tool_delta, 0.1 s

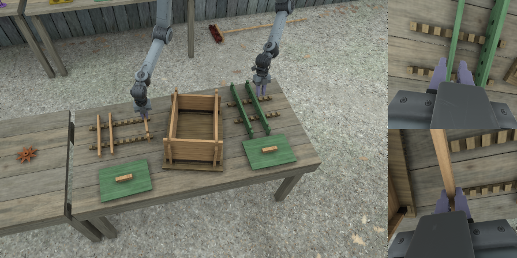R -285 1259 968, 0 100 -1, -97 -1 -23, 14. L 410 1233 1126, 8 94 -33, -98 0 -22, 24. Base. Camera 1390, 0 82 57, 100 0 0

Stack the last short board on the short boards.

R498485466500500493486 L492501523 B500500500
